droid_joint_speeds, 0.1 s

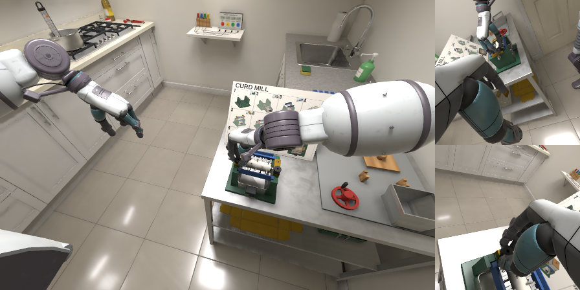R joints 104 41 -116 130 44 -51 69, 498 0 1036, -1 0 -100, 78 62 -1, 18, tips 21 39 153, 34 76 155, 9 79 155. L joints 60 84 -54 114 118 -71 -61, 472 385 1133, 1 0 -100, -9 100 0, 50, tips 21 -9 153, 21 -106 155, 9 -54 92. Torso joints 568. Base. Camera 105 13 1546, 65 11 -75, 16 -99 0

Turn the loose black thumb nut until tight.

[-0.14, -0.17, 0.16, 0.10, -0.22, -0.81, 0.92, 0.99, 0.008, 0.085, -0.034, -0.008, -0.072, -0.019, -0.003, -0.061, -0.018, 0.00, 0.00, 0.01, -0.01, 0.01, 0.00, -0.01, 0.58, 0.000, 0.000, 0.000, 0.000, 0.000, 0.000, 0.000, 0.000, 0.000, -0.002, 0.000, 0.000, 0.00]
